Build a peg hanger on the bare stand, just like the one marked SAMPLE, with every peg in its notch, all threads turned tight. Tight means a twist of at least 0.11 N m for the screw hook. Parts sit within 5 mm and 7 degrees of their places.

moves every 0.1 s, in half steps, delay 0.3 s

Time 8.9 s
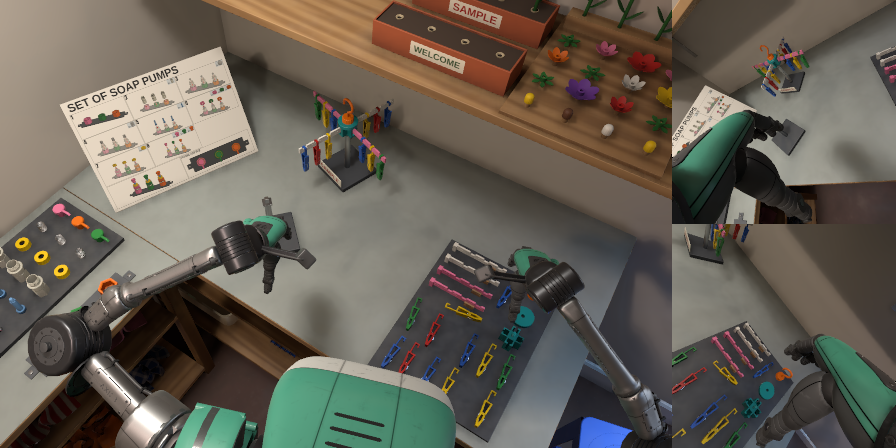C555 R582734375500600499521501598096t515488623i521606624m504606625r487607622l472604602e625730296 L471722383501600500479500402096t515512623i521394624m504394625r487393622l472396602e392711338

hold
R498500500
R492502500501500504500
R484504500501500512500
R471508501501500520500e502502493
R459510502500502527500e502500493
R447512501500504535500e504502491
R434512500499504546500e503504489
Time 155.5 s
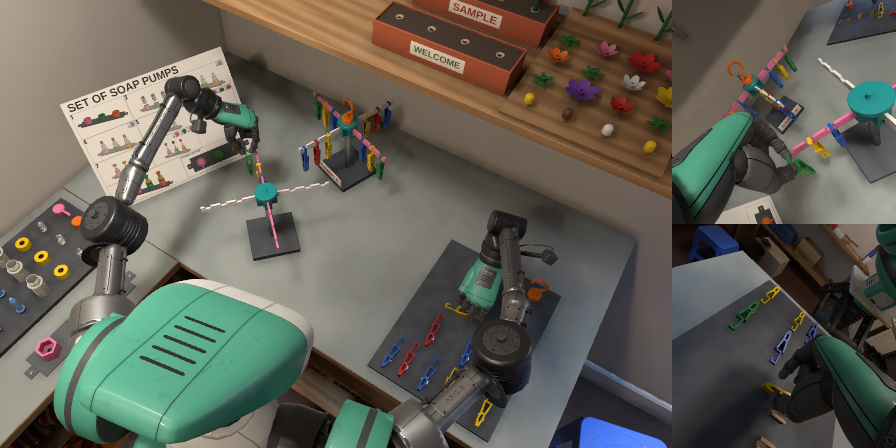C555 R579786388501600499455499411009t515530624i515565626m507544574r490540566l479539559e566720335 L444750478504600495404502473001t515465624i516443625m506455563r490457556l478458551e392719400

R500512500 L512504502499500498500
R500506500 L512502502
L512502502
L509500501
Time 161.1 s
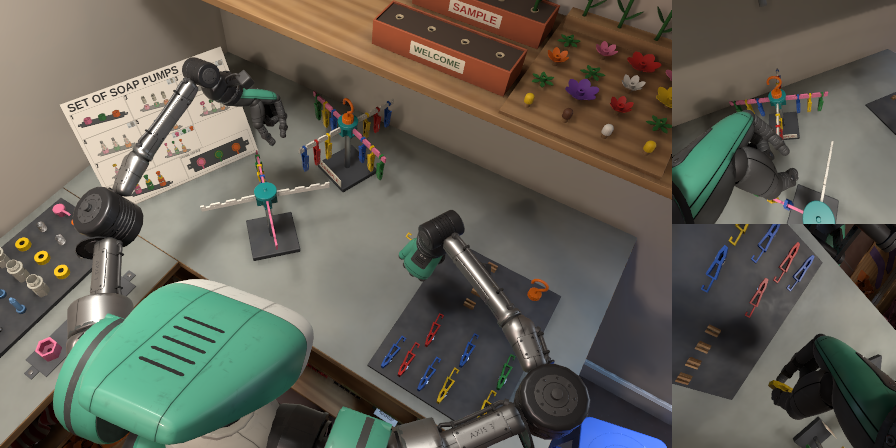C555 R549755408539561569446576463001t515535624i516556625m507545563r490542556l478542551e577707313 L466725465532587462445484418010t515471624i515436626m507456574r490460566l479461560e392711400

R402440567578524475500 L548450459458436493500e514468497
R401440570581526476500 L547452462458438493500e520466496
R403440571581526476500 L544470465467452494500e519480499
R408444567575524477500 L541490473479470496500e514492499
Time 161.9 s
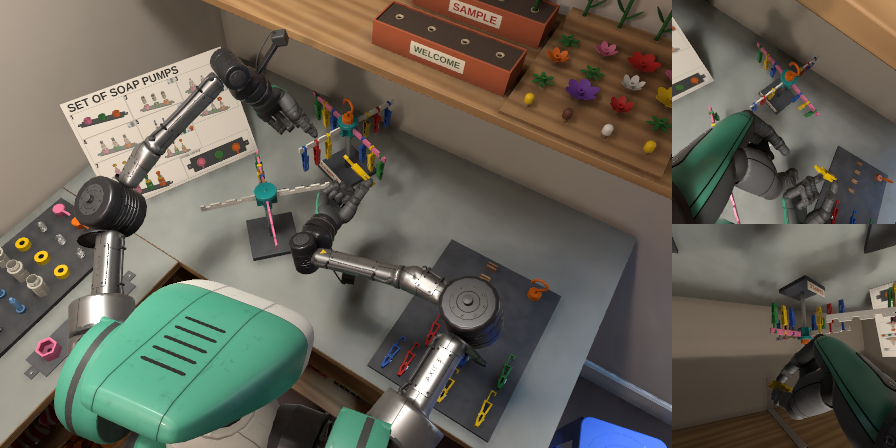C555 R512727435570462561481572567001t515535624i516556625m507545562r490542556l478542551e549702349 L487707450571561464511441420010t515471624i515436626m507456574r490460566l479461560e397702399

hold
hold
hold
hold
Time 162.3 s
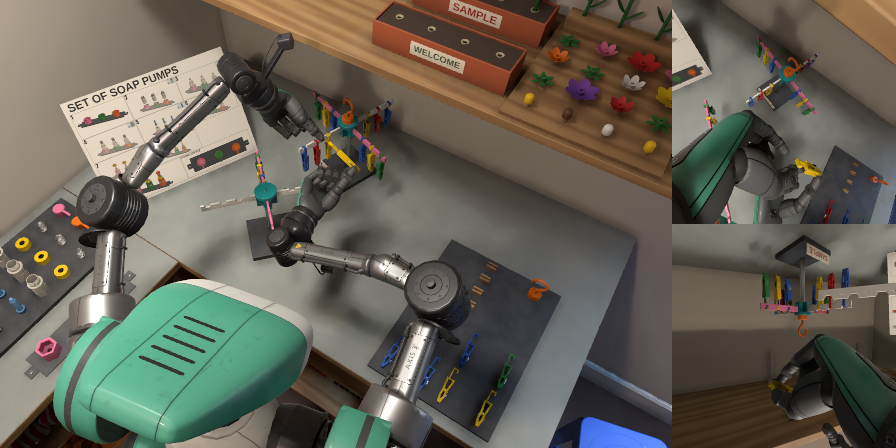C555 R507723438570449550489561578001t515535624i516556625m507545562r490543556l478542551e540704354 L489707449572560465512440421010t515471624i515436626m507456574r490460566l479461560e397702399

R500498500502500499500 L504502499500502500500
L510504498
L516508496498504501500
L517512495498504501500
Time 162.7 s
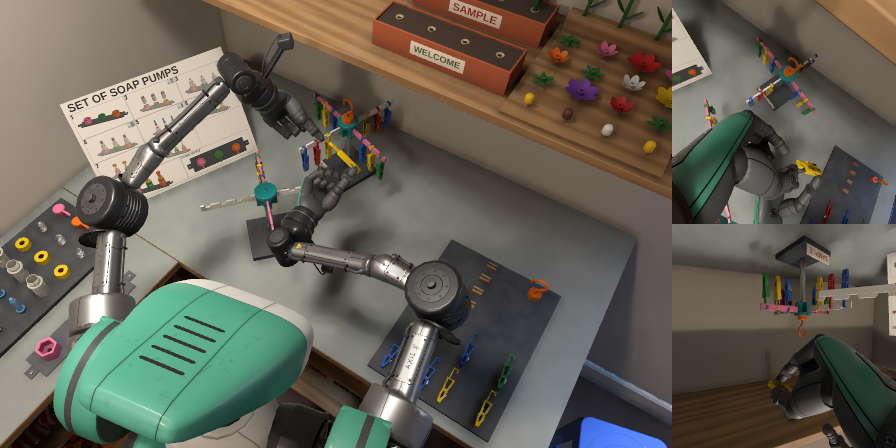C555 R507723438570449550488561578001t516535624i517557626m507545562r490543556l478542551e540704354 L489707449572560465512440421010t515471624i515436626m507456574r490460566l479461560e397702399

L517512493
L515512494
L510508494
Rt501510497i501489496 L507506495
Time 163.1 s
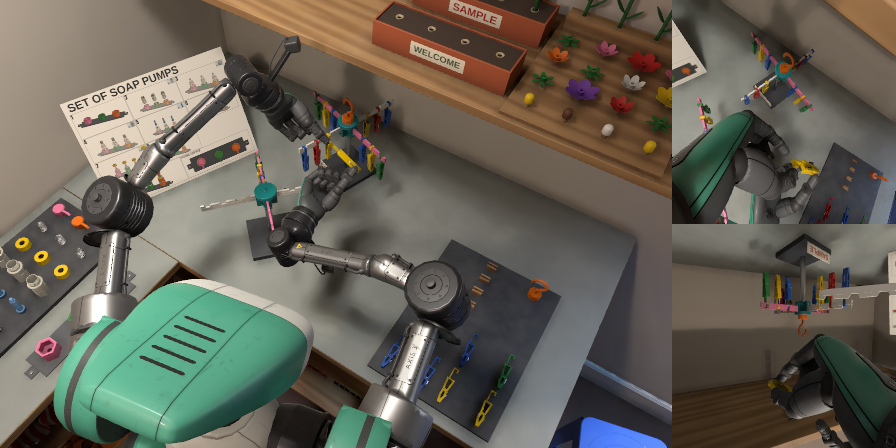C555 R507723438570448550489560579001t516535624i517557626m507545562r490543556l478542551e540704355 L492709448571560463510439421010t515471624i515436626m507456574r490460566l479461560e399703399

hold
L502500499
hold
hold
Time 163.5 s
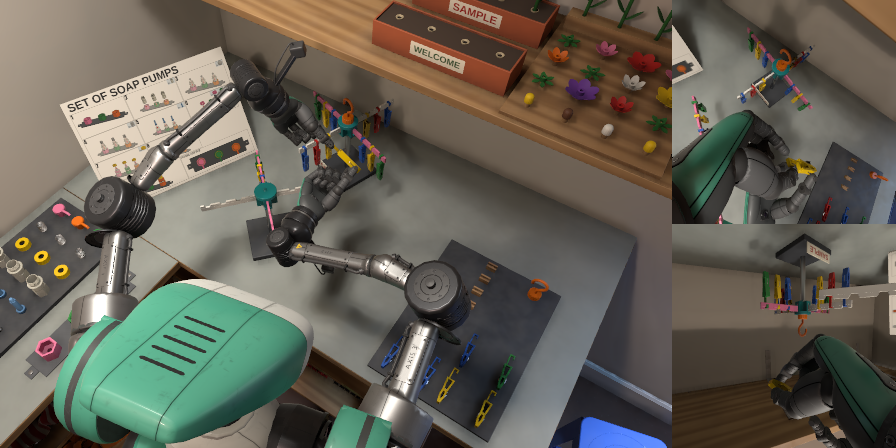C555 R507723438570448550489560579001t516535624i516557626m507545562r490543556l478542551e540704355 L494711447571560463510439421010t515471624i515436626m507456574r490460566l479461560e400703399

Lt500498500i500503500
Lt500496500i500506500
hold
Lt500496500i501506500
Lt500496500i501506500
Lt500499500i501506500
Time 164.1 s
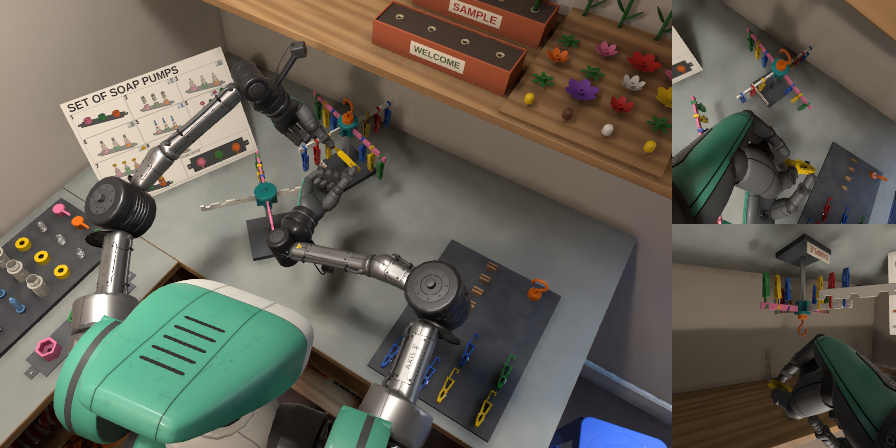C555 R507723438570448550489560579001t516535624i516557626m507545562r490543556l478542551e540704355 L494711447571560463510439421006t515468624i515440626m507456574r490460566l479461560e400703399

Lt500498499i500504498
Lt501493498i501508497m500500498r500500498l500499498
Lt502487496i502510495m500500497r500500497l501500497
Lm500500497l501500497
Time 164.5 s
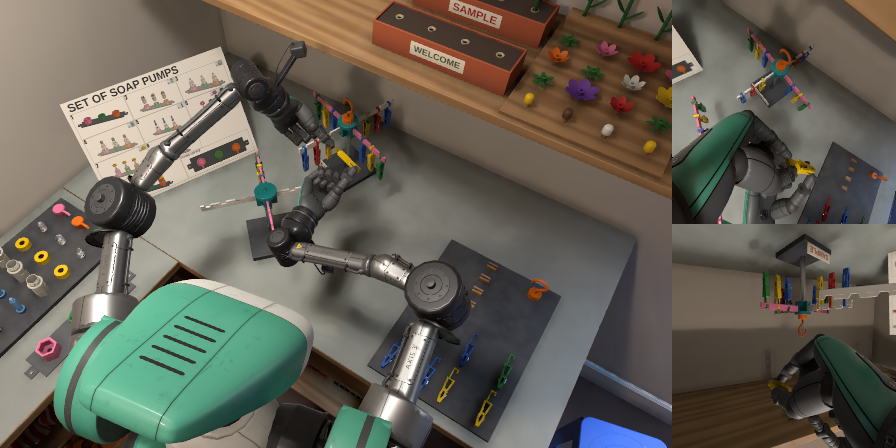C555 R507723438570448550489560579001t516535624i516557626m507545562r490543556l478542551e540704355 L494711448571560463510439421003t515467625i516444627m507456574r490460566l479461560e400703399

Lt501487496i502511496m500500497r500500497l501500497
Lm500500497r500500497
Lm500500497l500500498
Lt501489497m500500497r500500497l500500498
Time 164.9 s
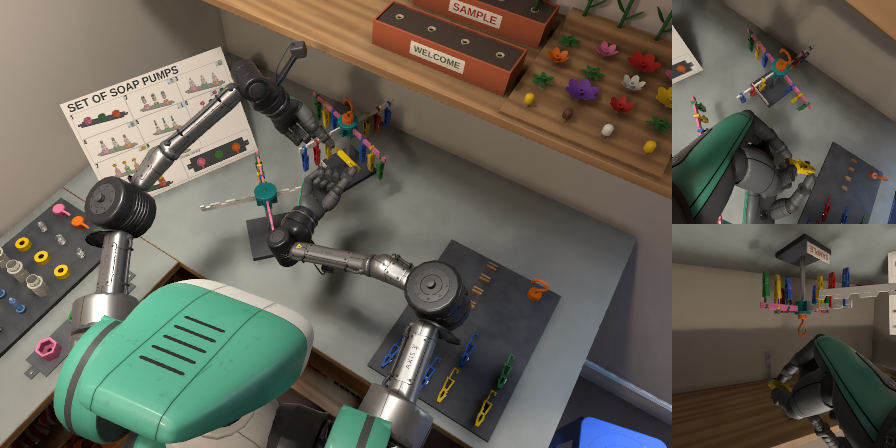C555 R507723438570448550489560579001t515535624i516557626m507545562r490543556l478542551e540704355 L494711447571560463510439421001t515466624i516444625m507456571r490460563l479461557e400703399

hold
Rt500507498i501491497 Lm500500497r500499497l500499498
Rt500503499i500497499
Rt500499500i500501500
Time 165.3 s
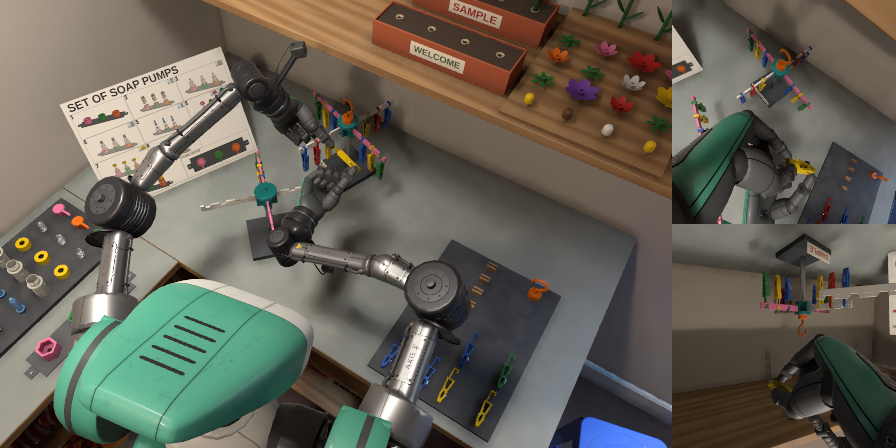C555 R507723438570448550489560579001t515535624i516557626m507545562r490543556l478542551e540704355 L494711448571560463510439421001t515466624i516444626m507456567r490460560l479461554e400703399

Rt500499500 Lm500499497r499499499l500499498
Rt501498500i500502500
Rt501498500i500502500
Rt500495500i499507500m500500502r500499501l500499501 Lr500499499l500499499
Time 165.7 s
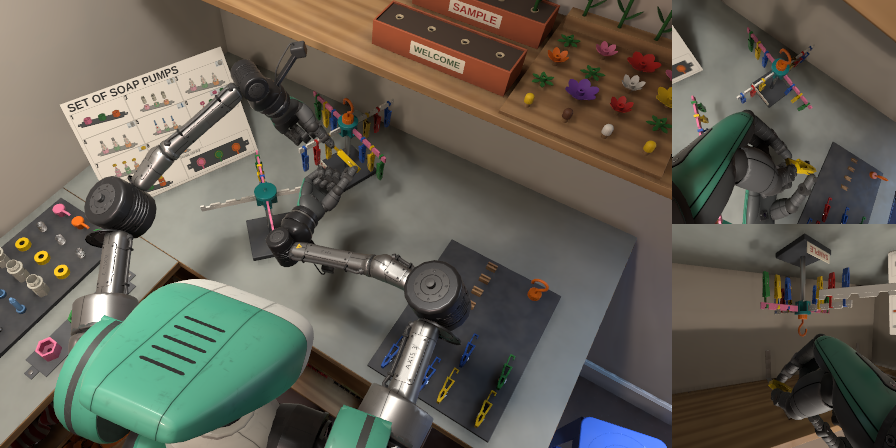C555 R507723438570448550489560579003t515534624i516558626m507545562r490543556l478542551e540704355 L494711448571560463510439421001t515466624i516444626m507456565r490459558l479460553e400703399

Ri499506500r500500503
Rt499498500m500498507r500498506l501498505
Ri500501499m499498508r500499503l501499504
R499500498r500497504
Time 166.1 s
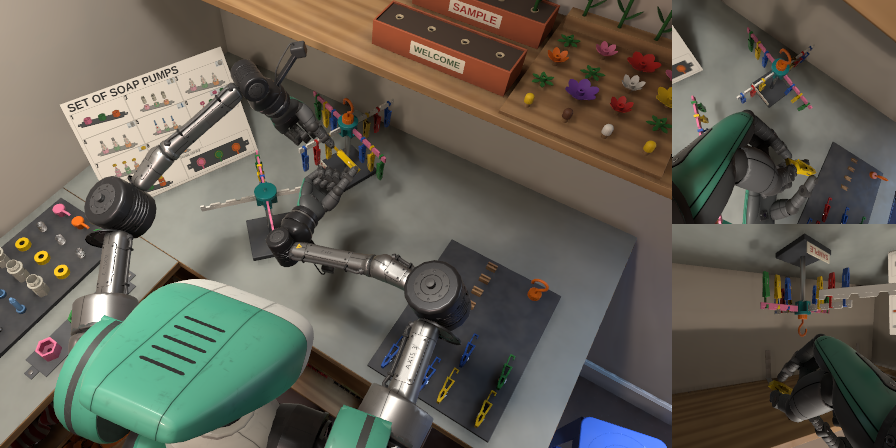C555 R507723438570448550489560579008t516530624i515562626m507545563r490543557l478541551e540704355 L494711448571560463510439421001t515466624i516444626m507455563r490458557l478458551e400703399

R496502495i500499500m499501504r500498504l501498503
R490506491m500500502
R482516481497500503500m500500502l500499502
R479526470493502509500m500500502r500501501l500500501 L498500501503502501500
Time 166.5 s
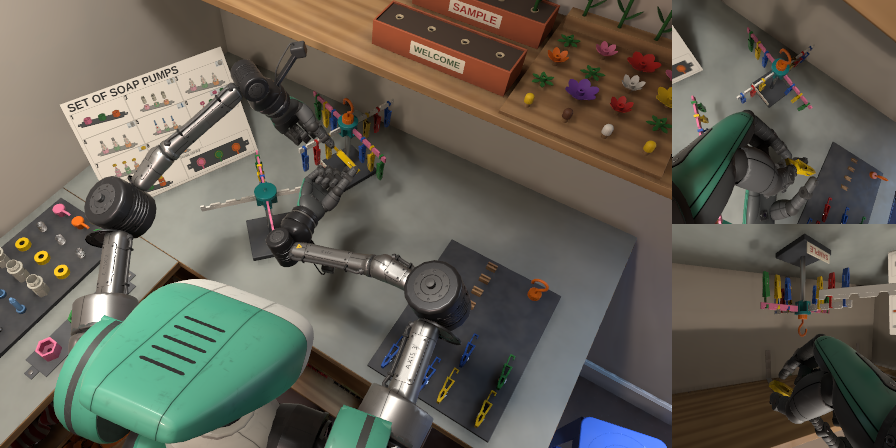C555 R507723438570448550489560579010t515529624i515565625m506543571r490540562l479540555e540704355 L494711448571560463510439421001t515466624i516444626m507455563r490458556l478458551e400703399

R495536455485504527500r500501501 L490504508507502508500
R522542442475508546500r500501501l500501501 L483508517512502515500
R547546434467512563500 L476512527519504520500
R558548430462514571500l500501501 L471518531523506525500
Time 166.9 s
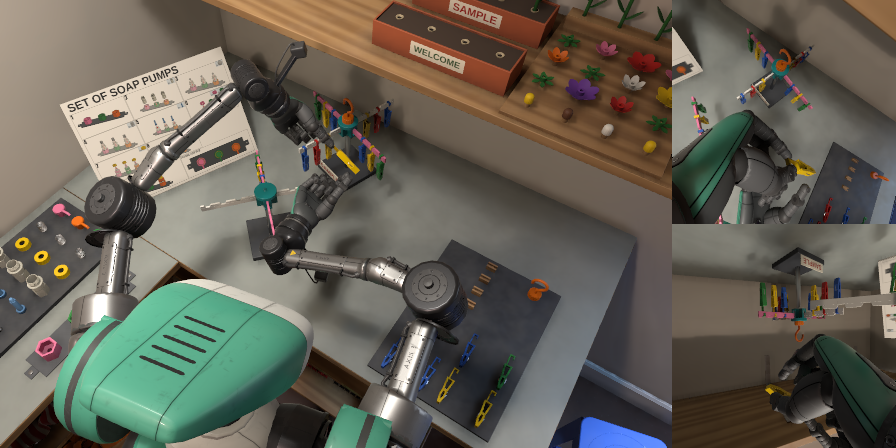C555 R503727434572453551486563577009t515529624i515564626m506543574r490540565l479538558e539705355 L494711448570561463510440421001t515466624i516444626m507455563r490458556l478458551e400703399

R564550429461516574500e589530437 L466522533524506529500t502488496r500499499
R567550430459516575500 L466526533523506530500
R568550432459514575500 L466530529523504530500
R570554431459514576500 L469536525523504532500
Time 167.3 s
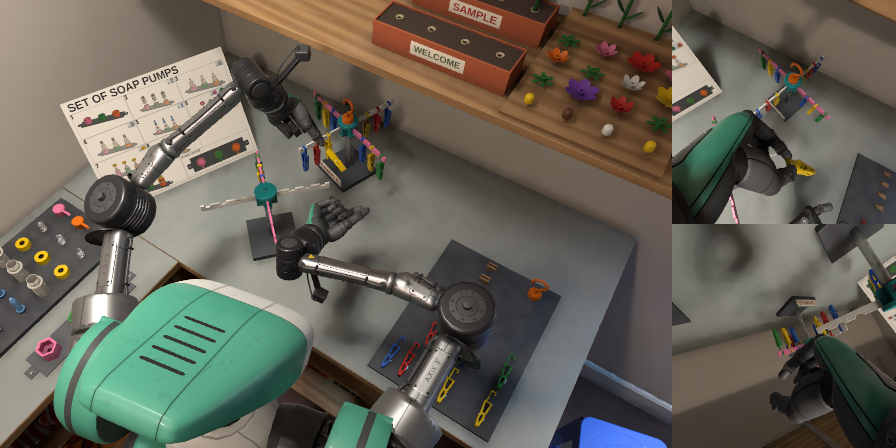C555 R513739420587501550462568563009t515529624i515564626m506544574r490540566l479539559e552711349 L488715454559575470516453413001t515466624i516444626m507455563r490458556l478458551e401702399

R572554433459514575500 L471538520521504532500
R574554432459516575500 L474542517520504533500
R575556434459516575500 L474546510517502532500e496498500
R575558434457514575500e537522393 L474550506515500533500e496498500
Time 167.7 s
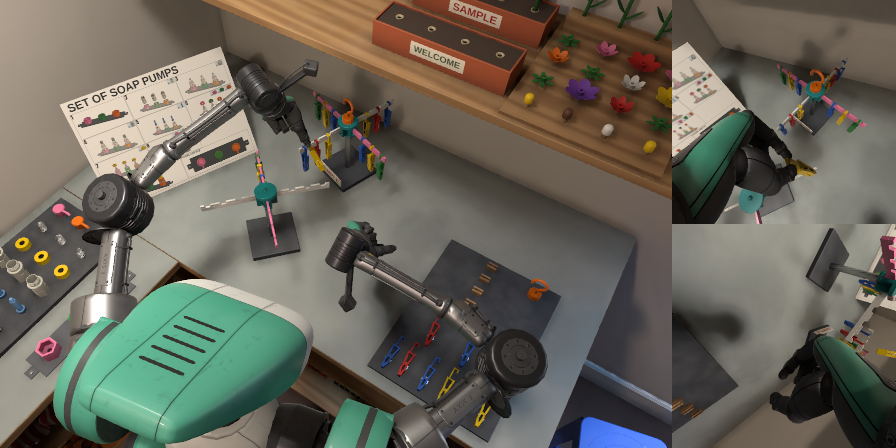C555 R526752406575557533435557550009t515529624i515564626m506544574r490540566l479539559e569719332 L481722460540590481520472406001t515465624i516444626m507455563r490457555l478458550e400701399

R577562433458514577500 L479550502514500531500e497500499
R577562435459514575500 L483550496512500530500
R573566439463514569500 L486554491509498527500
R562564450467512558500 L490554485507498523500
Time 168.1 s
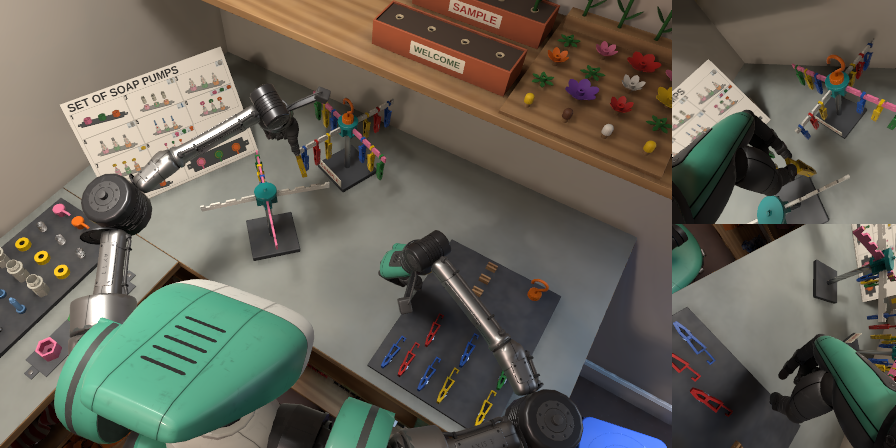C555 R539765391537593505416531544009t515529624i515564626m506544574r490540566l479539559e579725310 L475732462518598492524488404001t515465624i516444626m507455563r490457555l478458550e400701399

R541562467477508539500 L496550478504500516500
R519556482488504520500 L500542472501500508500
R504540494496502506500 L501530476
R499522498 L502516482
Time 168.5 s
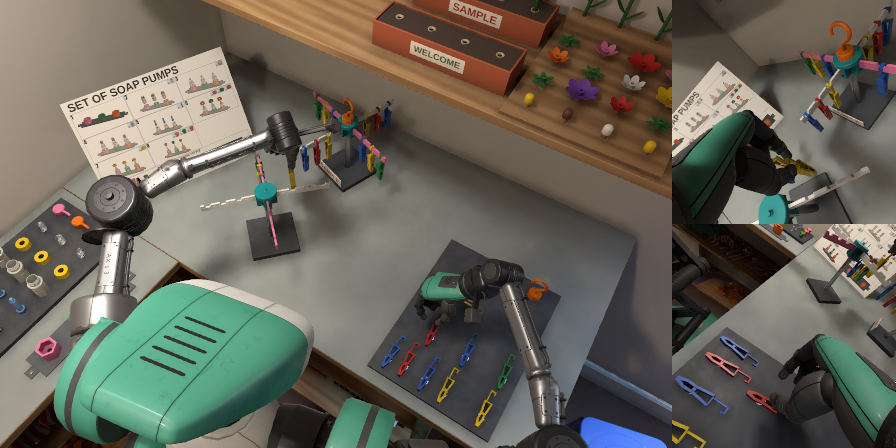C555 R550778378492598479412503548009t515529624i515564626m506544574r490540566l479539559e581729297 L472743460500600498525498403001t515465624i516444626m507455563r490457555l478458550e400702399

R500510500 L501506491
hold
hold
hold
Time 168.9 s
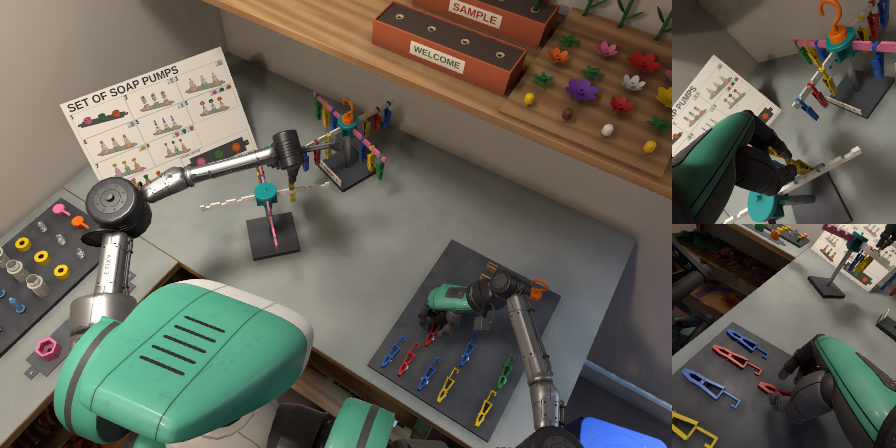C555 R551785377486596476413500549009t515529624i515564626m506544574r490540566l479539559e581732296 L472749456498600499525499403001t515465624i516444626m507455563r490457555l478458550e399705400

R498502501 L499498498
R498508501 L500500494
R497516499 L500502489498500501500
R499520498 L501504487
R499520498 L502506488498500501500
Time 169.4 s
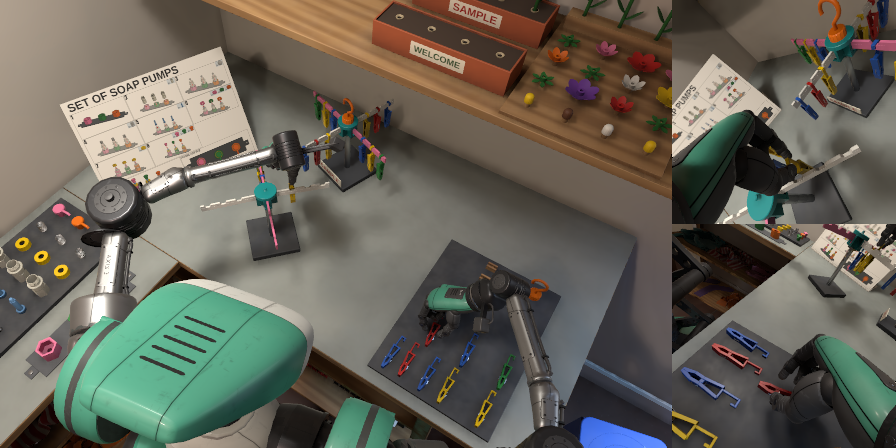C555 R551786377487596477413500549009t515529624i515564626m506544574r490540566l479539559e581732296 L472749456498600498525499403001t515465624i516444626m507455563r490457555l478458550e399705400

R500518500 L500506489
R500512500 L502506488
R500506500 L503504486
R500502500 L504502488
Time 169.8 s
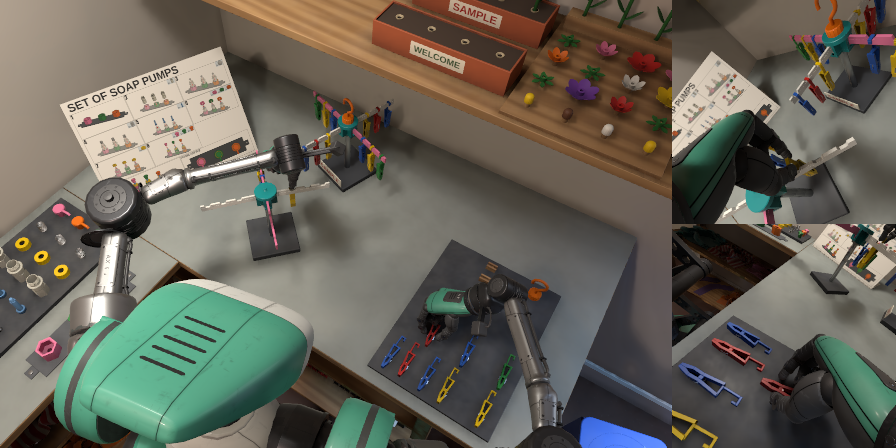C555 R551790376487596476413500549009t515529624i515564626m506544574r490540566l479539559e580733297 L472750453498600497525498403001t515465624i516444626m507455563r490457555l478458550e399705400

L503500490
hold
hold
hold
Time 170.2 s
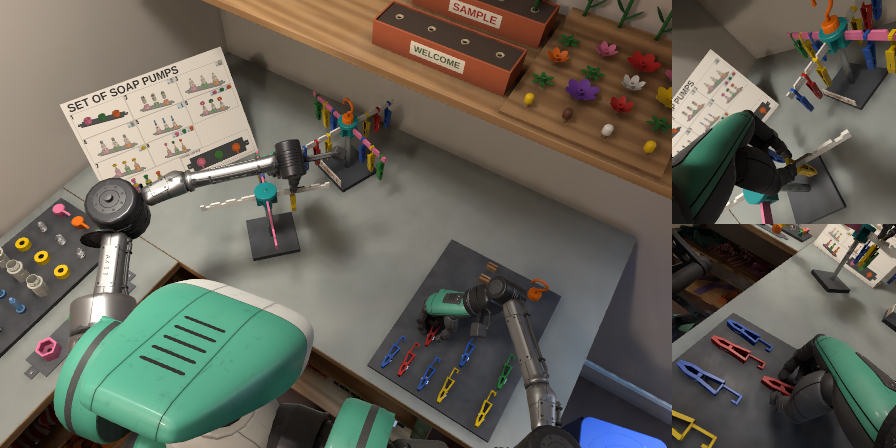C555 R551791377487596477413500549009t515529624i515564626m506544574r490540566l479539559e580734297 L473751451498600497525498403001t515465624i516444626m507455563r490457555l478458550e399705400

Rt500505500i500494500 L499500498
L499502498501498502500
Ri501493500 L499508498
Rt500504500i501493500 L499512498
Rt501503499i501495498 L500510500
Rt501508497i501491496m500500498r500500498l500500498 L499506503
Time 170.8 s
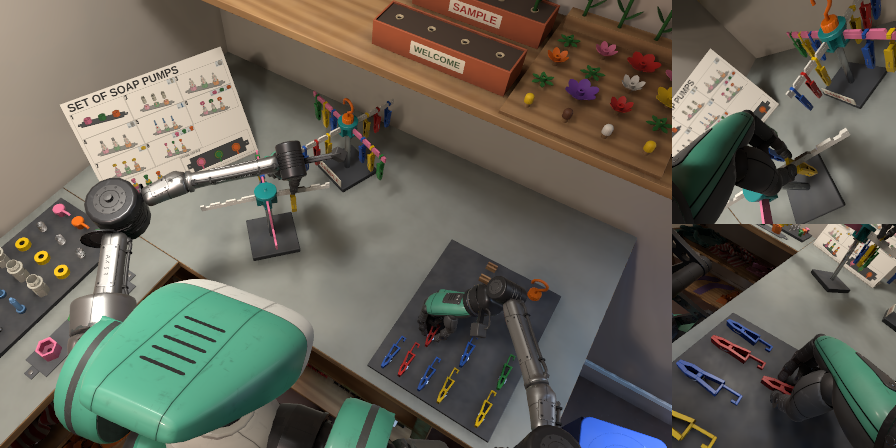C555 R551791377487596477413500549004t515532624i515560626m506544574r490540566l479539559e580734297 L473751450498600497526498403001t515465624i516444626m507455563r490457555l478458550e399705400

Rt501512496i502489495m500500497r500500497l501500497
hold
Rm500500497r500500497l501501497
Rm500500497r500500497
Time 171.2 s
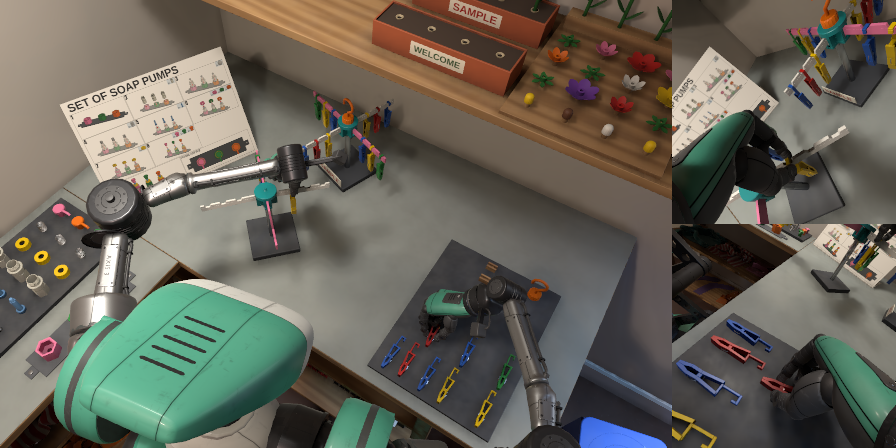C555 R551791377487596477413500549003t515532624i516558626m506544574r490540565l479539559e580734297 L473753450497600497526498403001t515465624i516444626m507455563r490457555l478458550e399706400

Rm500500497l500500498 Lt502492498i501509497
Rm500500497r500500497l500500498 Lt500497499i500503499
Lt500501500i500499500
Rm500500497r500501497l500501498
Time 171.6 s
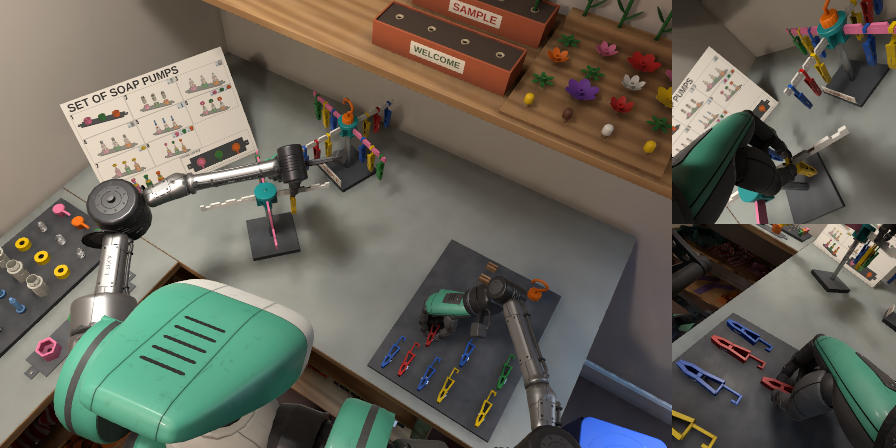C555 R551791377487596477413500549002t515533624i516557625m506544570r490540561l479540555e580734297 L473753450497600497526498403001t515465624i516444626m507455563r490457555l478458550e399706400

Lt500502500i500498500
Rt502512496m500500497l500501498 Lt500502500i500498500
Rm500500497r499501498 Lt500505500i499493500m500500502r500501501l500501501
Lt500504500r500501502l501503503
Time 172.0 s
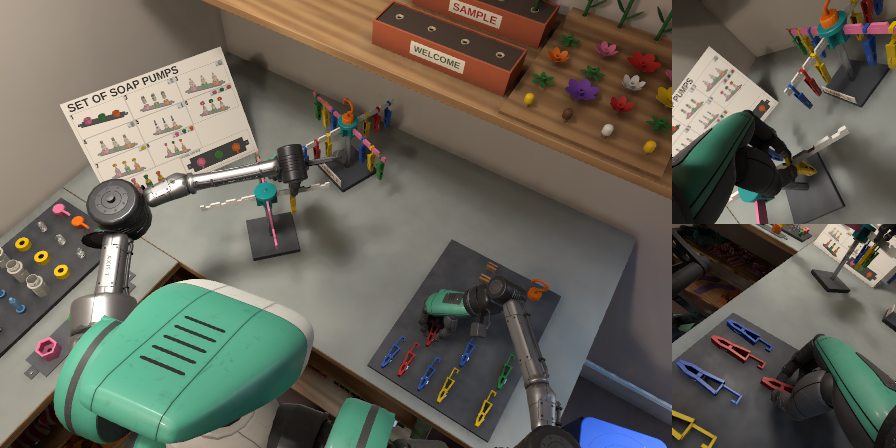C555 R551791377487596477413500549002t515533624i516557625m506544567r491540559l479540553e580734297 L473753450497600497526498403004t515467624i516442626m507455563r490457555l478458550e399706400

Lt500501500m500501507r500501505l500501504
Lm499502508r500501504l501502504
Lr500501507l501501505
R500496500 L499492498i500501499m500499503l501501504
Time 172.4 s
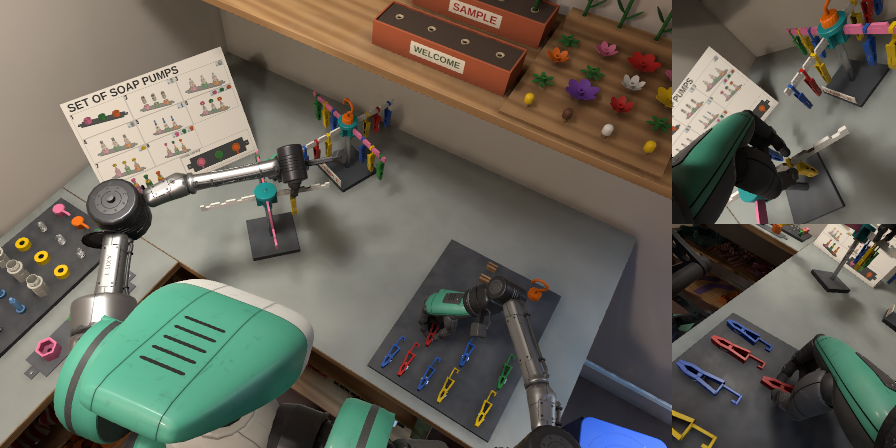C555 R551791377487596477413500549002t515534624i516558625m506544563r490542556l478541551e580734297 L473753450497600497526498403010t515471624i515437626m507455564r490458556l478459551e399706400

R500488500 L499482498m500500502r500501505l500500503e501486497
R500468500 L502464499500498500500m500500502r500500502e502478495
R497450503501498497500 L504448499501496497500m500500502l500500502
R488434518511494489500 L509442496497488488500
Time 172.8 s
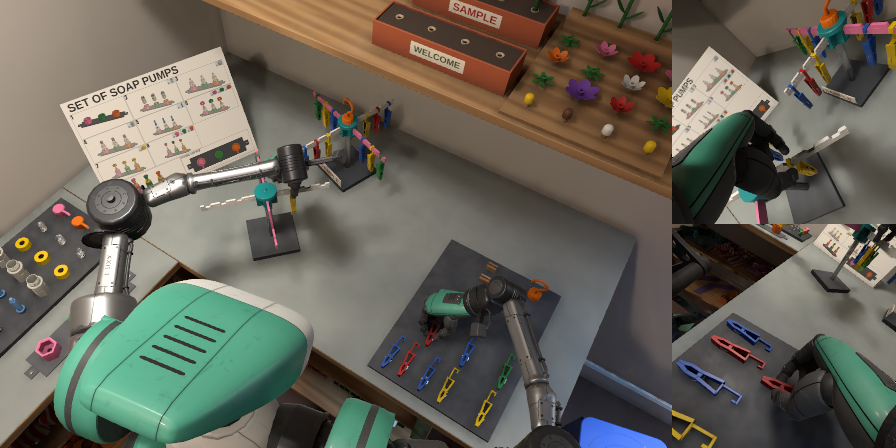C555 R551791377487596477413500549002t515534624i516558625m506544563r490542556l478541551e580734297 L473753450497600497526498403010t515470624i515435626m506457571r490459564l479461557e399706400

R474428536522490478500 L516446498496480478500m500500501
R457428560536484462500e500478528 L525454497492470469500
R444434581547480451500e497478542 L528460495492462462500
R439438591555476444500 L530464494492460458500
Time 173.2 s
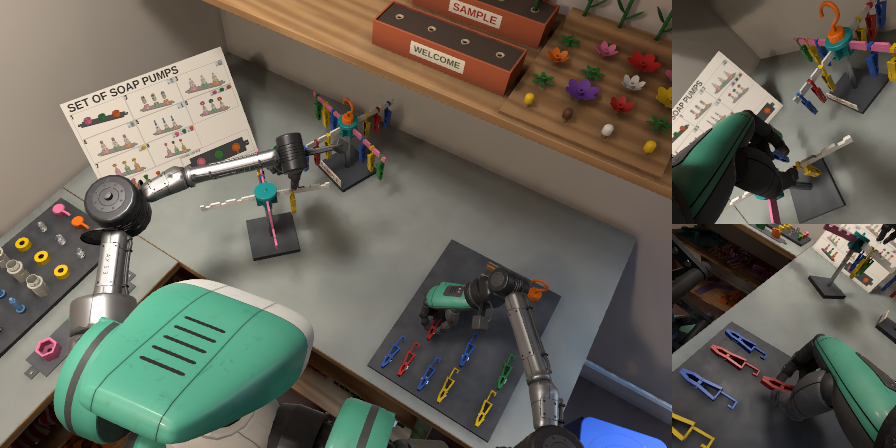C555 R551782378490597479412501548002t515534624i516558625m506544563r490542556l478541551e581731297 L474744450500600497530497405009t515470624i515436625m506456573r490460566l479461560e400702399

R438442594557476443500 L532464494492460458500
R437444592559476442500 L533464491492460458500
R438446593559476442500 L533464491492458458500e504500500
R440446593559474442500 L533466491489458457500e502496499
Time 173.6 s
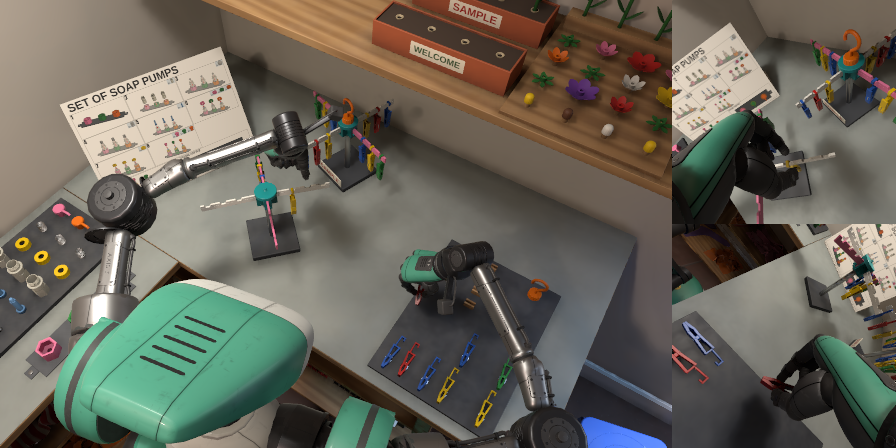C555 R542769394522597510409517538002t515534624i516558625m506544563r490542556l478541551e580727305 L480735449526596495549482415009t515470624i515436625m506457574r490460566l479461560e402702399

R441450595556474441500 L534466493490460459500
R443450596556474441500 L536468492493462460500
R445452595557476443500 L536474492493464462500
R449454594557476443500 L536488494494472470500
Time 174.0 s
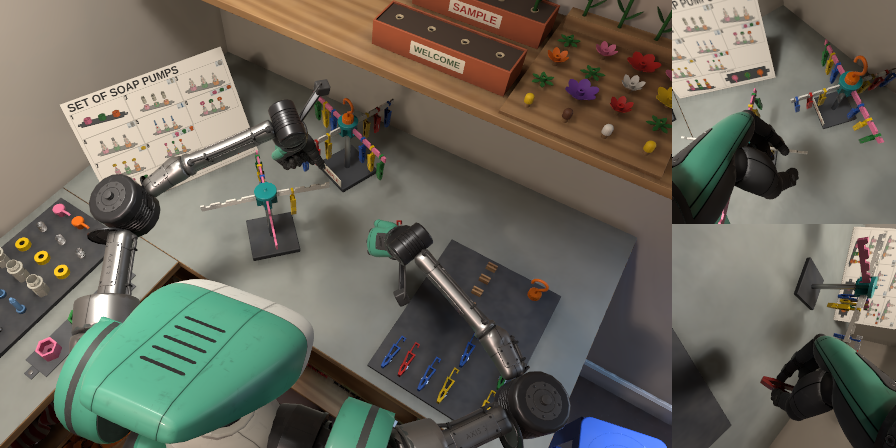C555 R532759413549574546413536534002t515534624i516558625m506544563r490542556l478541551e576726319 L487728448551586500562463431009t515470624i515436625m506457574r490460566l479461560e403702399

R455460587552478447500e464504551 L534502499495482483500
R468472565538482461500 L527510502
R481484540523488476500 L516510502499498498500
R494494517511496489500 L506504500
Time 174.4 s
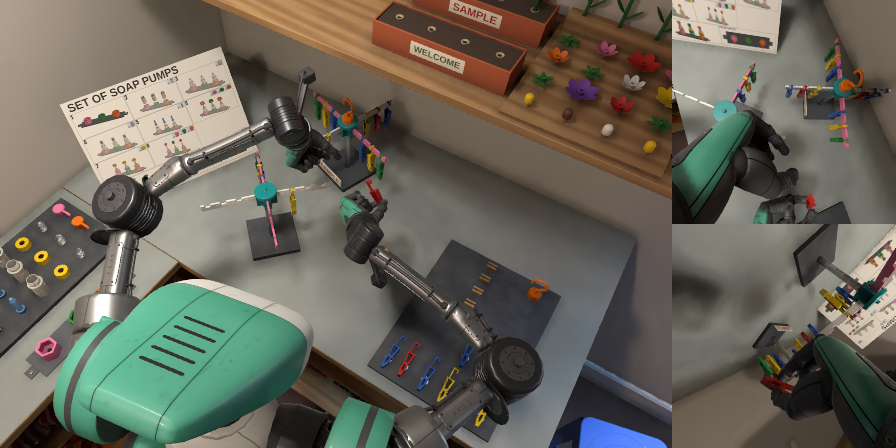C555 R520745436559521578428557539002t515534624i516558625m506544563r490542556l478541551e568726333 L496722447572568513565441452009t515470624i515436625m506457574r490460566l479461560e404703399

hold
hold
hold
Rt502511497m500501499r500502500l500501500
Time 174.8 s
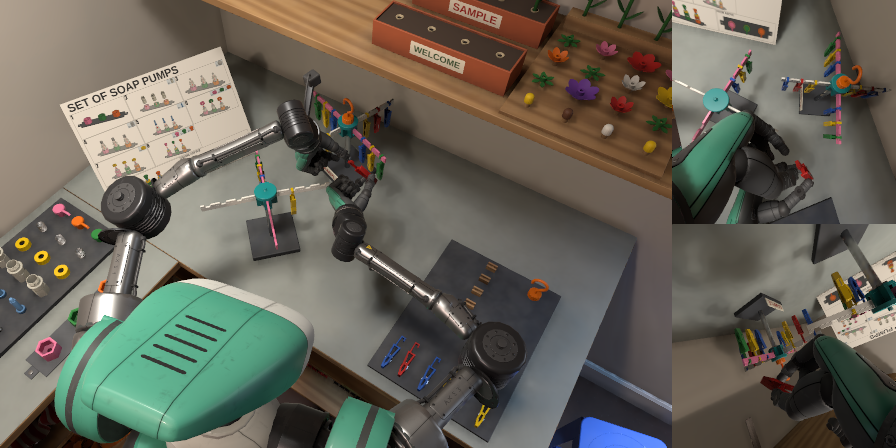C555 R515739446553494585436563544002t515534624i516558625m506544563r490542556l478541551e564726338 L500724448574566515565438455009t515470624i515436625m506457574r490460566l479461560e407704400

hold
hold
R502500499
hold
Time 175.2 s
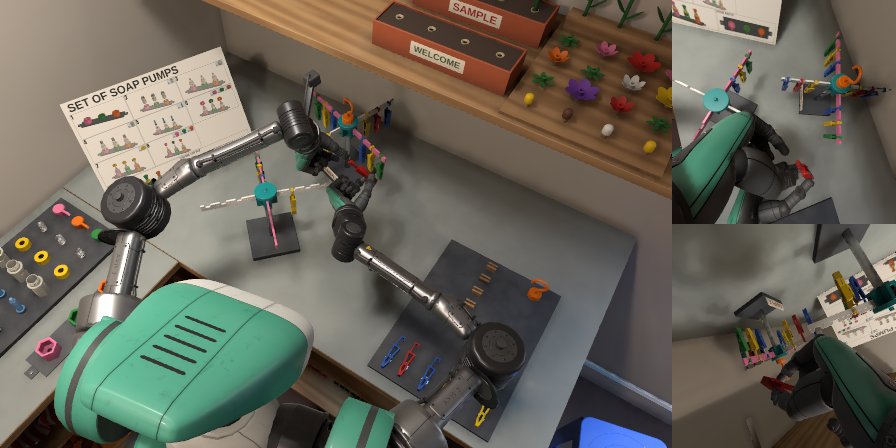C555 R515740446553494585436563545002t515534624i516558625m506545563r490543556l478542551e564727338 L500724448574566515564438455009t515470624i515436625m506457574r490460566l479461560e407704400

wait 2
L503502501
L508506503499502498500
L515512505497504499500
L519516505497504499500
L519516503
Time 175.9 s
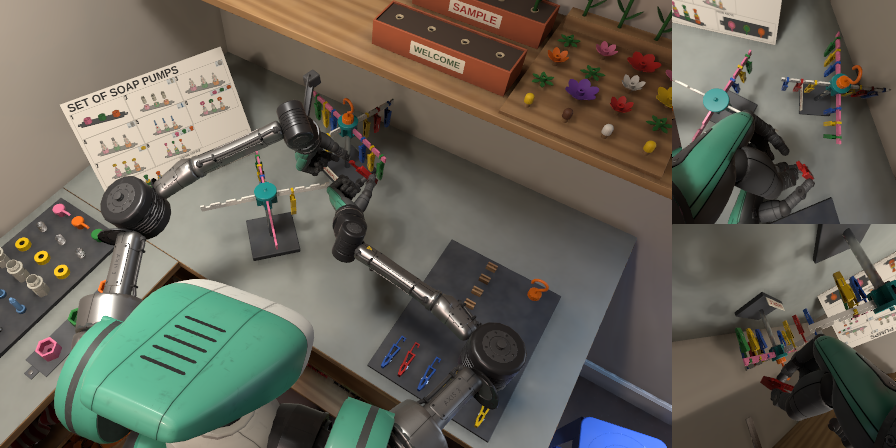C555 R515740446553494585436563545003t516534624i516558625m506545562r490543556l478542551e564727338 L500724448574566515564438455009t515470624i515436625m506457574r490460566l479461560e407704400

L516514502500502500500
L512508502
L507506501
hold
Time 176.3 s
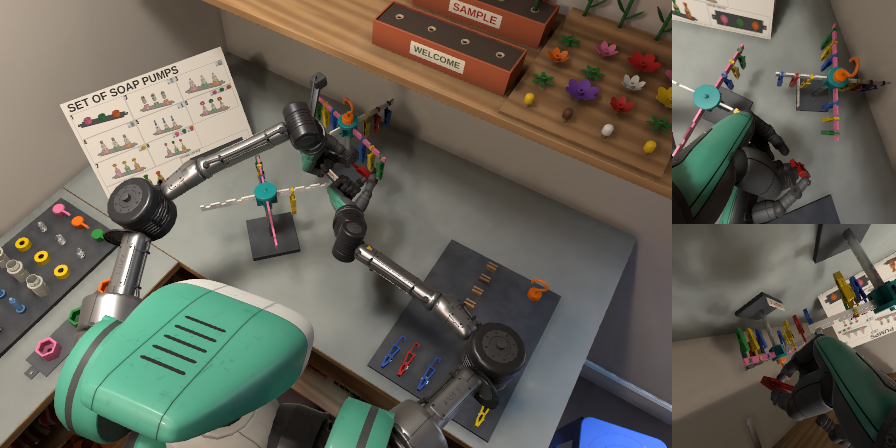C555 R515740446553494585436563545003t516534624i516558625m506545562r490543556l478542551e564727338 L504727449574566512563437455009t515470624i515436625m506457574r490460566l479461560e410705400

hold
hold
Lt500498500i500501500
Lt500496500i500503500
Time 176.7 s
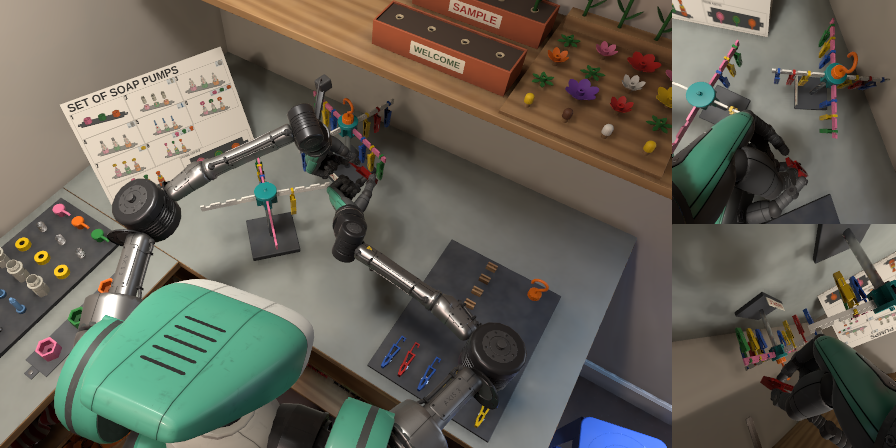C555 R515740446553494585436563545003t516534624i516558625m506545562r490543556l478542551e564727338 L505728449574566512563437454009t515470624i515436625m506457574r490460566l479461560e412706400

Lt500496500
Lt500496500i500504500
Lt499496500i500504500
hold
Lt500498500i501504500
Lt500498499i500502499
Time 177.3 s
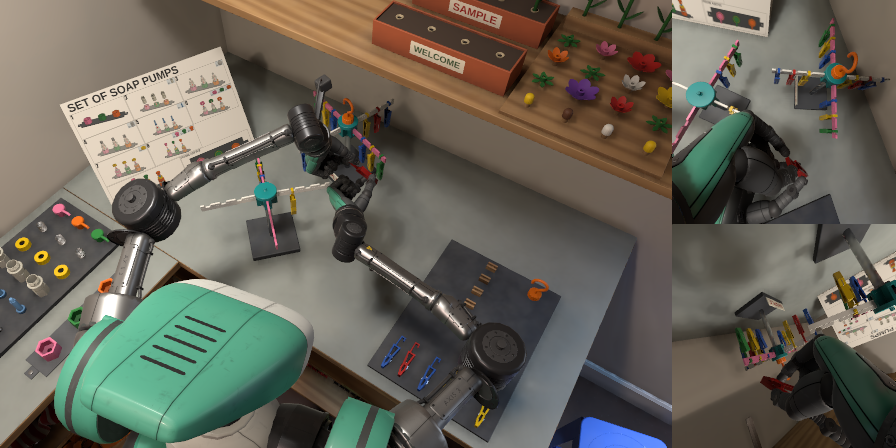C555 R515740446553494585436563545003t515534624i516558625m506545562r490543556l478542551e564727338 L505728449574566512563437454004t515467624i515438625m506457574r490460566l479461560e411706400

Lt501493498i501506498m500500498r500500498l500499498
Lt501489496i501509496m500500497r500500497l501500497
Ll501500497
Lt501489497i502510497m500500497r500500497l501499497
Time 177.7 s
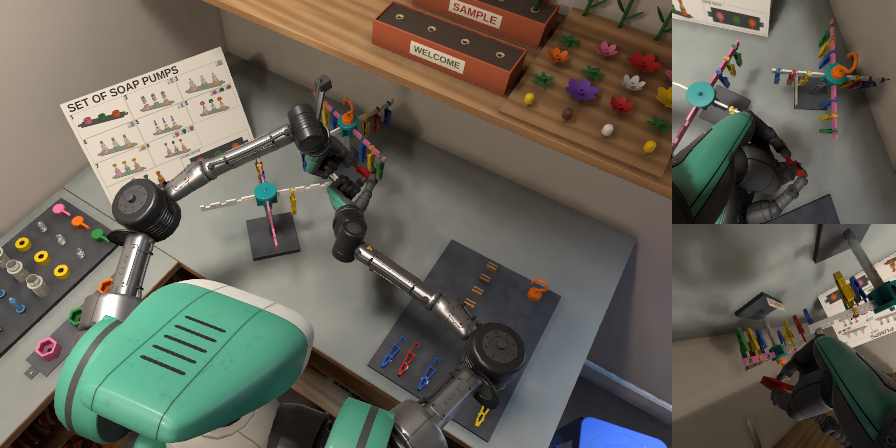C555 R515740446553494585436563545003t515534624i516558625m506545562r490543556l478542551e564727338 L505728449574566512563437454001t515465624i516441625m506457574r490460566l479461560e411706400

Lm500500497r500500497l501500497
Lm500500497l500500498
Lm500500497r500500497l500500498
Rt502509498i501492498
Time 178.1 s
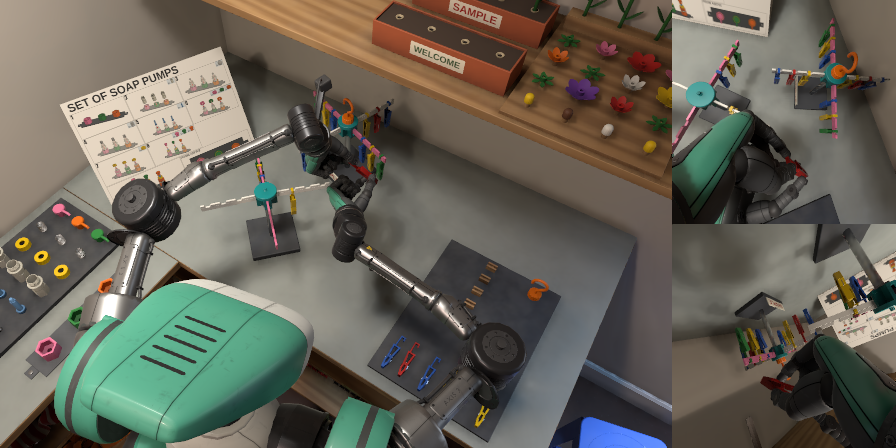C555 R515740446553494585436563545002t515534624i516558625m506545562r490543556l478542551e564727338 L505728449574566512563437454000t515464624i516442625m506456571r490460562l479460556e411706400

Rt501503499i500497499 Lm500500497r500499497l500499498
Rt500499500i500501500
Rt500498500 Lm500500497l500499498
Rt500498500i500501500 Lm500500497r499499498
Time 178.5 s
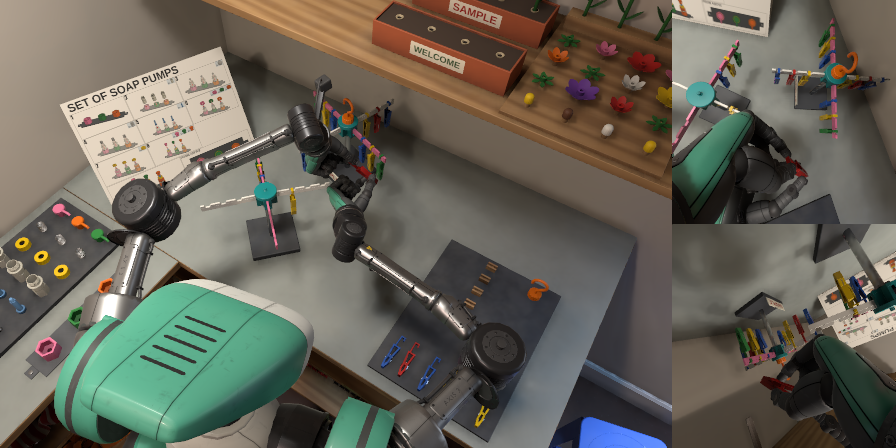C555 R515740446553494585436563545003t515534624i516558626m506545562r490543556l478542551e564727338 L505728449574566512563437454000t515463624i516442625m507456567r491460559l479460554e411706400

Rt500497500i500502500
Rt500497500i500503500
Rt500498500 Lm500499499r500498499l500499499
Ri499503500m500499504r500498503l501498502
